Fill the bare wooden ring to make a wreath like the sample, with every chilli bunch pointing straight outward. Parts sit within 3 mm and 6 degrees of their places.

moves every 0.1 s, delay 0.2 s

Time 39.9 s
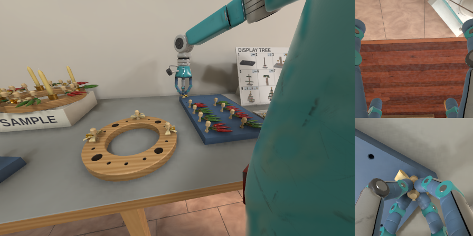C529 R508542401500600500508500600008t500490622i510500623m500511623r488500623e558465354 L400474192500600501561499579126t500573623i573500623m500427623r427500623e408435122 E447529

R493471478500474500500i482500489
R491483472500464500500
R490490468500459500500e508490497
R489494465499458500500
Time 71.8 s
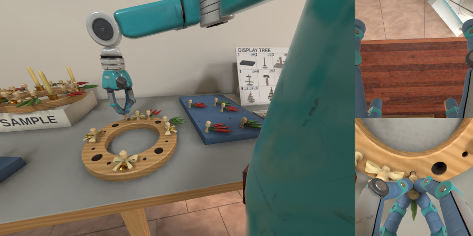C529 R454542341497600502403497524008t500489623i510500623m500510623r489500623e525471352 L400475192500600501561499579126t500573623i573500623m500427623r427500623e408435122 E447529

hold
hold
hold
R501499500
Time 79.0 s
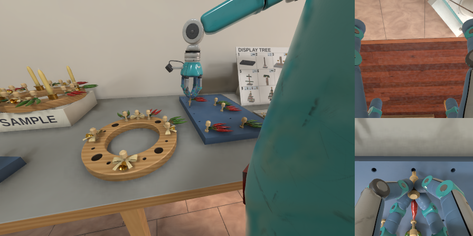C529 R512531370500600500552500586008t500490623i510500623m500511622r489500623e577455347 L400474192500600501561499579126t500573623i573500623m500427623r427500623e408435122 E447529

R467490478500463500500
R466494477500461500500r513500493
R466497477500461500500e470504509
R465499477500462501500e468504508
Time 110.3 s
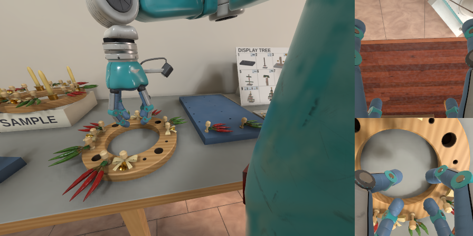C529 R473536314500600500450500413039t500473623i527500623m500526623r473500623e532468353 L400475192500600501561499579126t500573623i573500623m500427623r427500623e408435122 E447529

hold
R501498500
B499500500
B490500496
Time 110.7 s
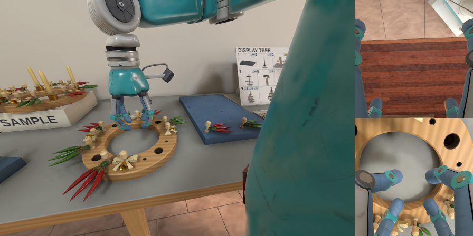C529 R473537314500600500450500413039t500473623i527500623m500526623r473500623e532468353 L400475192500600501561499579126t500573623i573500623m500427623r427500623e408435122 E447529

B475500489
B463501481
R504497497500500501500 B458501478
B463500479
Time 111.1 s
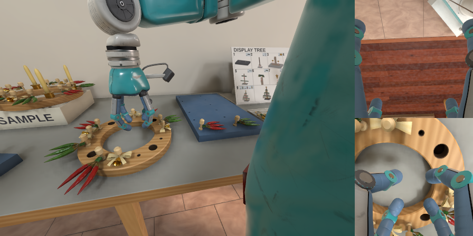C529 R473537314500600500450500413039t500473623i527500623m500526623r473500623e529468355 L400474192500600501561499579126t500573623i573500623m500427623r427500623e407435123 E447529

B475499483
hold
hold
hold
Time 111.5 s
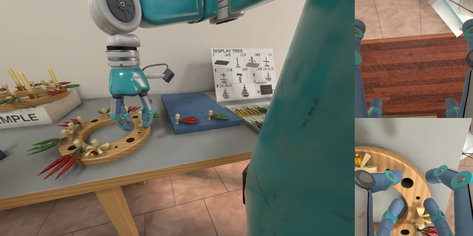C529 R473537314500600500450500413039t500473623i527500623m500526623r473500623e532468354 L400474192500600501561499579126t500573623i573500623m500427623r427500623e408435122 E447529

hold
hold
hold
hold
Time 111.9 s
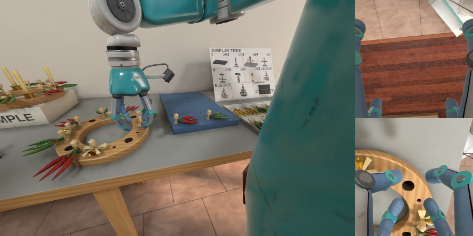C529 R473537314500600500450500413039t500473623i527500623m500526623r473500623e532468354 L400474192500600501561499579126t500573623i573500623m500427623r427500623e408435122 E447529

R503493502500505500500 B500500500
R508486503500512500500
R514485507500522500500
R519488510500531500500
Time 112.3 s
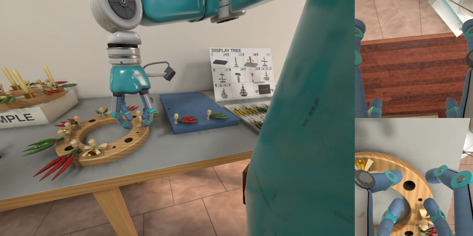C529 R475534315500600500443500418039t500473623i527500623m500526623r473500623e534467354 L400475192500600501561499579126t500573623i573500623m500427623r427500623e408435122 E447529

R523491513500537500500
R525493514500541500500
R526495514500543499500
R526496513500543499500
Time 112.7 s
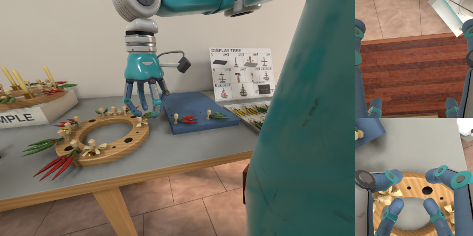C529 R485530321499600500406499466039t500473623i527500623m500526623r473500623e547463354 L400475192500600501561499579126t500573623i573500623m500427623r427500623e408435122 E447529

R525497514500543500500e529489495
R525498514500543500500
R525498514500543499500
R525498514500543499500
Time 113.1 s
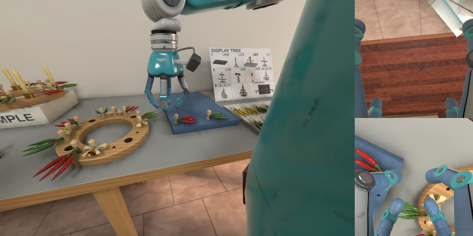C529 R495530326499600500402499522039t500473623i527500623m500526623r473500623e561459353 L400475192500600501561499579126t500573623i573500623m500427623r427500623e408435122 E447529

R525499514501543500500
R526500514501543500500
R526500514500543500500
R525500514500542499500
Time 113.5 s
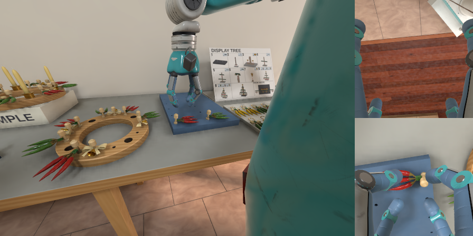C529 R506530333499600500436499577039t500473623i527500623m500526623r473500623e574456348 L400475192500600501561499579126t500573623i573500623m500427623r427500623e408435122 E447529

R525502513500542499500
R525503514500543500500
R524504513500541500500
R523505512500539500500
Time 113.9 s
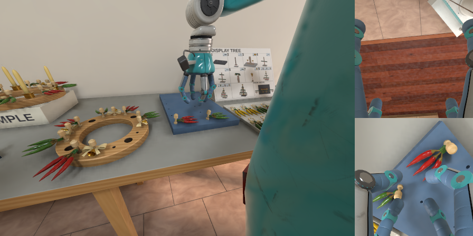C529 R518531340500600500503500600039t500473623i527500623m500526623r473500623e585452342 L400475192500600501561499579126t500573623i573500623m500427623r427500623e408435122 E447529

R520507511500533500500
R516508509500526500500
R510509506500517499500
R506509503500510499500
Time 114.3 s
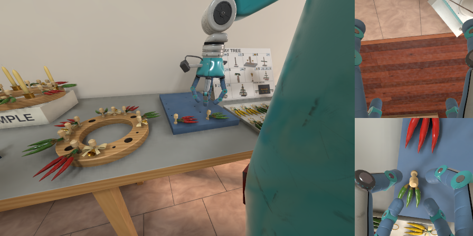C529 R526534343499600500544500590039t500473623i527500623m500526623r473500623e591449337 L400475192500600501561499579126t500573623i573500623m500427623r427500623e408435122 E447529

R503506501
R501501500500501500500
hold
hold
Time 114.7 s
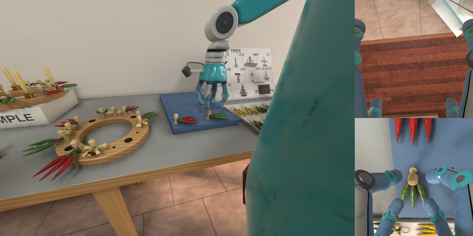C529 R527537344500600500552500585039t500473623i527500623m500526623r473500623e591450338 L400475192500600501561499579126t500573623i573500623m500427623r427500623e408435122 E447529

R500504500t500504500i497500500m500497500r504500500
R501509499501500500500t500505500i496500500m500496500
R501512499i496500500r504500500
R500512499500500501500t500505500i496500500m500496500r505500500
